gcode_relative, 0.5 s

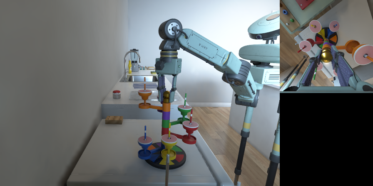R 754 325 1112, 0 0 -100, 82 -57 0, 27. Base. Camera 867 972 1292, -1 -97 -25, -100 1 0

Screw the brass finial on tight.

G91 G1 X0.3 Y-0.4 Z-0.1 A0.0 B0.0 C-13.7 S0.0
